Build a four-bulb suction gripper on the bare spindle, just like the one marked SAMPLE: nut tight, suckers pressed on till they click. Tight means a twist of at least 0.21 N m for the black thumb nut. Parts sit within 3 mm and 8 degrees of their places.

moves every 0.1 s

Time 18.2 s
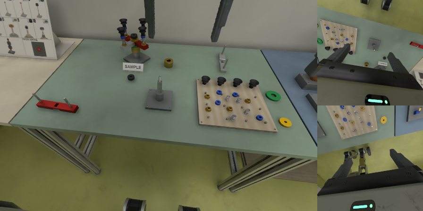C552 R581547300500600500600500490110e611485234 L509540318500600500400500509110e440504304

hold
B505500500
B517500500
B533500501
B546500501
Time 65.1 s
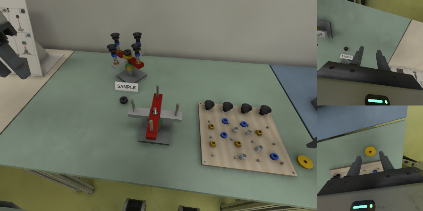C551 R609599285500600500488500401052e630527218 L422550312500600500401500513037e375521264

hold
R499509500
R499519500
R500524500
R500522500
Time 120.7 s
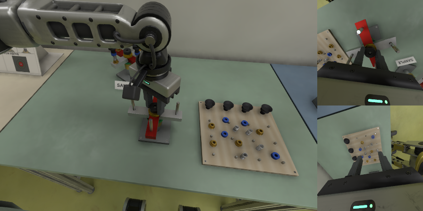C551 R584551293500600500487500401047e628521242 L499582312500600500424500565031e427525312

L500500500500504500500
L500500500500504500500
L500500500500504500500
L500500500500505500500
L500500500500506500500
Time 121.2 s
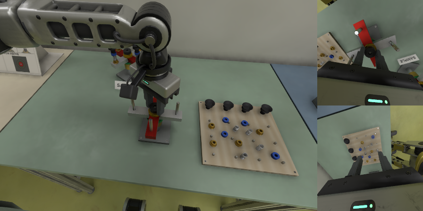C551 R584551293500600500487500401047e628521242 L499582312500600500428500570031e427525312

L500500500500508500500
L500500500500510500500
L500500500500511500500
L500500500500511500500
L500500500500511500500
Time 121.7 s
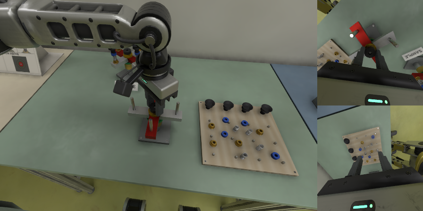C551 R584551293500600500487500401047e628521242 L499582312500600500442500581031e427526312

L500500500500510500500
L500500500500510500500
L500500500500510500500
L500500500500511500500
L500500500500511500500
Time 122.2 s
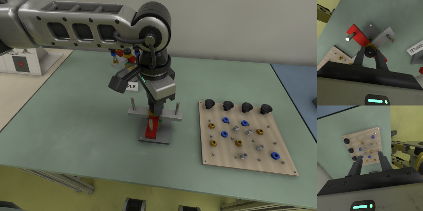C551 R584551293500600500487500401047e628521242 L499582312500600500455500589031e427526312

L500500500500507500500
hold
L500500500
hold
L500500500500500500517
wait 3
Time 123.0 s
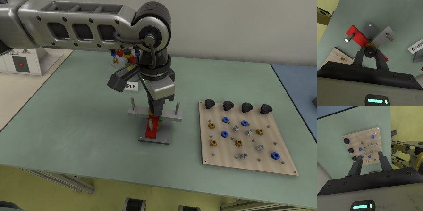C551 R584551293500600500487500401047e628521242 L499582312500600500460500592032e427526312

hold
hold
hold
L500500500500487500500
L500500500500463500500
L500500500500445500500
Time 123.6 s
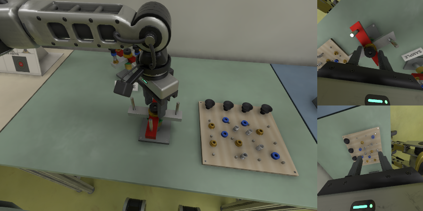C551 R584551293500600500487500401047e628521242 L499582312500600500431500572047e427526312

L500500500500439500500
L500500500500439500500
L500500500500439500500
L500500500500439500500
L500500500500439500500
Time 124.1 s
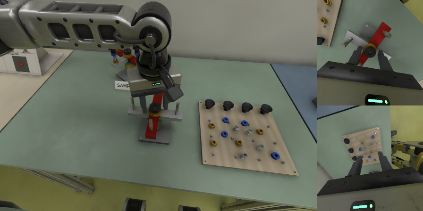C551 R584551293500600500487500401047e628521242 L499582312500600500402500480047e427526312

L500500500500439500500
L499500500500439500500
L499500500500439500500
L500500500500439500500
L500500500500439500500
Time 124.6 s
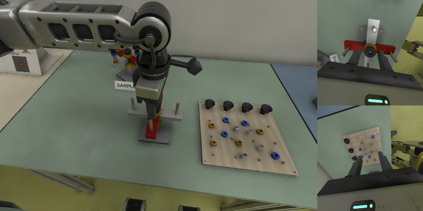C551 R584551293500600500487500401047e628521242 L499582312500600500486500401047e427526312

L500500500500439500500
L500500501500452500500
L500500501500476500500
L500500500
hold
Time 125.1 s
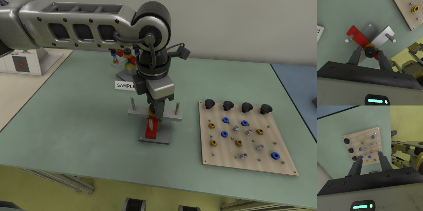C551 R584551293500600500487500401047e628521242 L499582312500600499540499408047e427527312

L500500499501500500500
hold
L500500500500500500500
hold
hold
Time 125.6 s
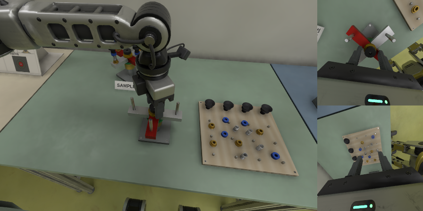C551 R584551293500600500487500401047e628521242 L499582312500600500540500408047e427526312

L500500500500500500494
hold
L500500500500500500494
hold
L500500500500500500494
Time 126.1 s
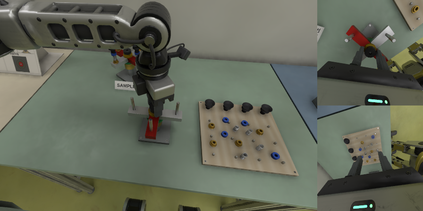C551 R584551293500600500487500401047e628521242 L499582312500600500540500408035e427526312

hold
L500500500500500500494
hold
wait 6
L500500500500509500500
L500500500500525500500
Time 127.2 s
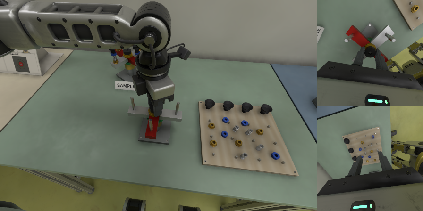C551 R584551293500600500487500401047e628521242 L499582312500600500537500407031e427527312

L500500500500537500500
L500500500500535500500
L500500500500525500500
L500500500500517500500
L500500500500515500500
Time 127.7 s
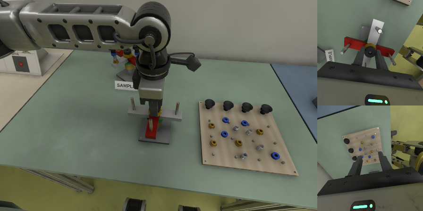C551 R584551293500600500487500401047e628521242 L499582312500600500487500401031e427527312

L500500500500498500500
hold
hold
hold
hold
L500500500500500500517
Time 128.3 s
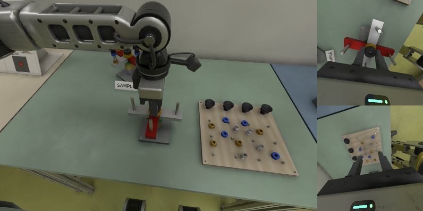C551 R584551293500600500487500401047e628521242 L499582312500600500489500401031e427527312

hold
hold
hold
hold
L500500500500487500500
L500500500500465500500
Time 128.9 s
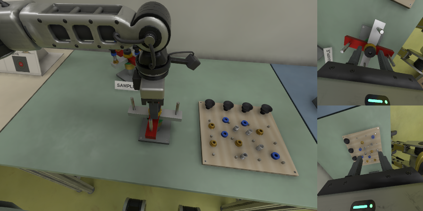C551 R584551293500600500487500401047e628521242 L499582312500600500495500400048e427527312

L500500500500449500500
L500500500500444500500
L500500500500443500500
L500500501500456500500
L500500501500478500500
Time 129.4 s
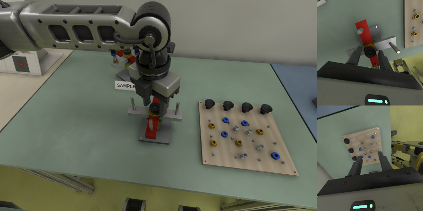C551 R584551293500600500487500401047e628521242 L499582312500600500579500439048e426528312

L500500500
hold
hold
L500500500500500500500
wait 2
L500500500500500500494
hold
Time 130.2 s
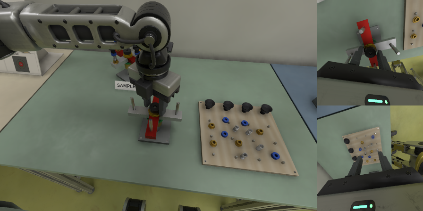C551 R584551293500600500487500401047e628521242 L499582312500600500580500440042e426528312

L500500500500500500494
hold
L500500500500500500494
hold
L500500500500500500494
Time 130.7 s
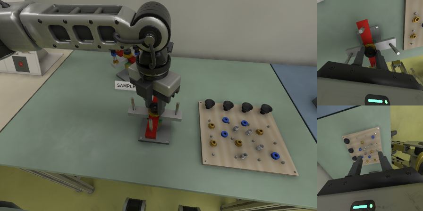C551 R584551293500600500487500401047e628521242 L499582312500600500580500440031e426528312

hold
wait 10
L500500500500503500500
L500500500500507500500
L500500500500511500500
L500500500500510500500
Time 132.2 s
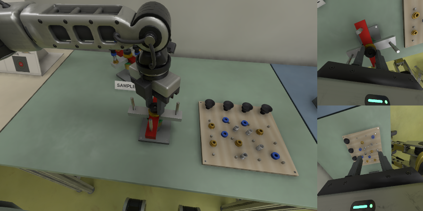C551 R584551293500600500487500401047e628521242 L499582312500600500574500433031e427528312

L500500500500507500500
L500500500500506500500
L500500500500505500500
L500500500500505500500
L500500500500507500500
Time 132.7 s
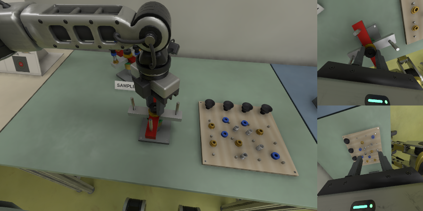C551 R584551293500600500487500401047e628521242 L499582312500600500568500427031e427528312

L500500500500510500500
L500500500500512500500
L499500500500512500500
L499500500500511500500
L500500500500511500500
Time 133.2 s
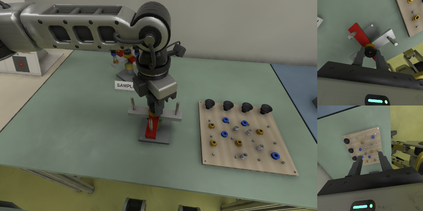C551 R584551293500600500487500401047e628521242 L499582312500600500554500416031e426528312

L500500500500511500500
L500500500500511500500
L500500500500512500500
L500500500500509500500
L500500500500506500500
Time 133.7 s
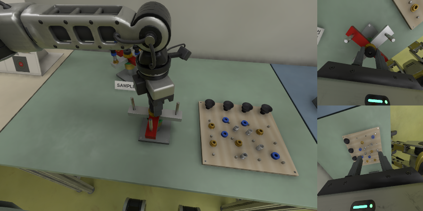C551 R584551293500600500487500401047e628521242 L499582312500600500538500407031e427528312

L500500500500505500500
L500500500500505500500
L500500500500505500500
L500500500500505500500
L500500500500504500500
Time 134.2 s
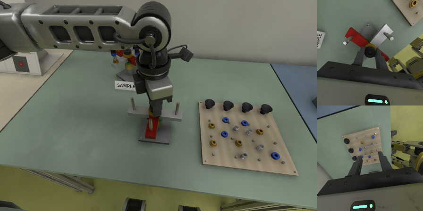C551 R584551293500600500487500401047e628521242 L499582312500600500531500405031e427528312

L500500500500504500500
L500500500500505500500
L500500500500508500500
L500500500500510500500
L500500500500512500500
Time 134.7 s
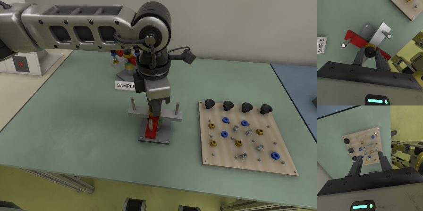C551 R584551293500600500487500401047e628521242 L499582312500600500518500402031e427528312

L500500500500512500500
L500500500500512500500
L500500500500511500500
L500500500500511500500
L500500500500509500500
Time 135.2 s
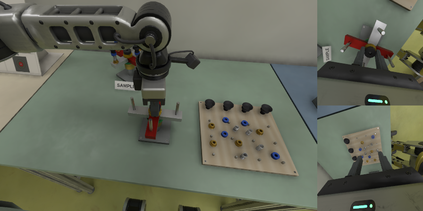C551 R584551293500600500487500401047e628521242 L499582312500600500499500400031e427528312

hold
hold
L499500500500504500500
L500500500500517500500
L500500500500532500500
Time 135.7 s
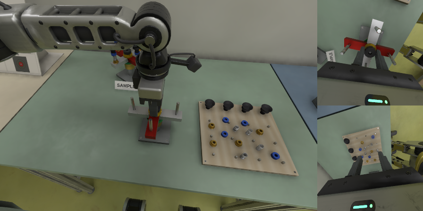C551 R584551293500600500487500401047e628521242 L499582312500600500487500401031e427528312

L500500500500540500500
L500500500500542500504
L500500500500542500500
L500500500500541500504
L500500500500542500500
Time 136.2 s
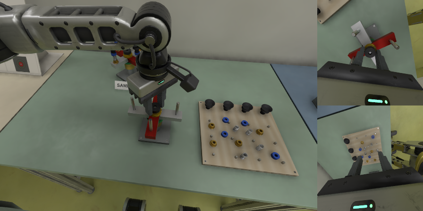C551 R584551293500600500487500401047e628521242 L499582312500600500419500441032e427529312

L500500500500542500504
L500501500500541500500
L500501500500541500500
L500500500500542500500
L500500500500542500500
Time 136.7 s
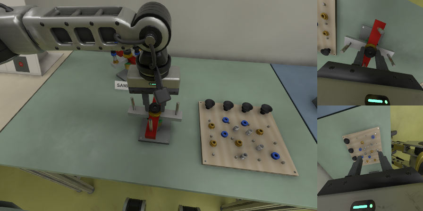C551 R584551293500600500487500401047e628521242 L499582312500600500401500512031e427529312

L500500500500541500504
L500500500500541500500
L500500500500541500504
L500500500500541500500
L500500501500542500500
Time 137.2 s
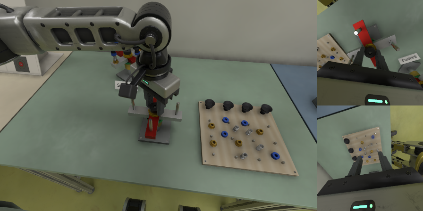C551 R584551293500600500487500401047e628521242 L499582312500600500435500576032e427530312

L500500501500539500500
L500500500500525500500
L500500500500509500504
hold
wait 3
L500500500500500500517
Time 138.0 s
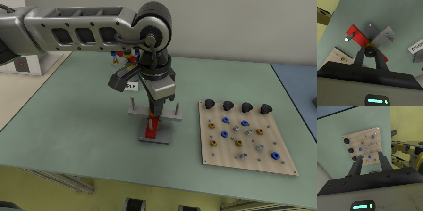C551 R584551293500600500487500401047e628521242 L499582312500600500460500591030e427530312

hold
hold
hold
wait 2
L500500500500487500500
L500500500500464500500
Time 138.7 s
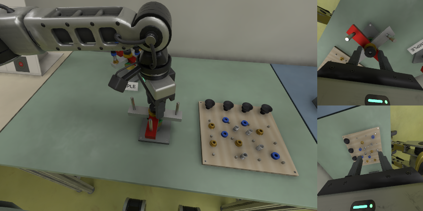C551 R584551293500600500487500401047e628521242 L499582312500600500458500591047e427530312

L500500500500447500500
L500500500500441500500
L500500500500441500500
L500500500500441500500
L500500500500440500500
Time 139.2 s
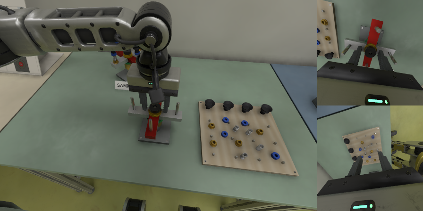C551 R584551293500600500487500401047e628521242 L499582312500600500401500516047e427531312

L500500500500440500500
L500500499500441500500
L500500500500441500500
L500500500500441500500
L500500500500440500500
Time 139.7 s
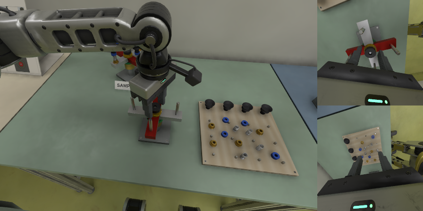C551 R584551293500600500487500401047e628521242 L499582312500600500440500420047e427531312

L500500500500440500500
L499500500500441500500
L500500500500441500500
L500500500500441500500
L500500500500440500500
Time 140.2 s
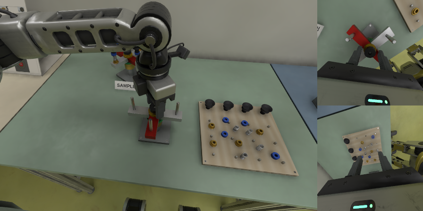C551 R584551293500600500487500401047e628521242 L499582312500600500543500410047e427532312

L500500500500440500500
L500500500500441500500
L500500500500441500500
L500500500500441500500
L500500500500440500500
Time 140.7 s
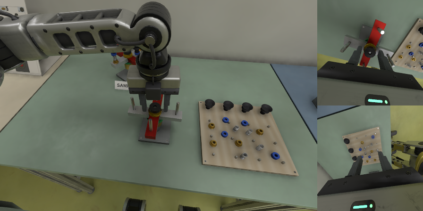C551 R584551293500600500487500401047e628521242 L499582312500600500600500508047e427533312

L500500500500440500500
L500500500500441500500
L500500500500454500500
L500500500500477500500
hold
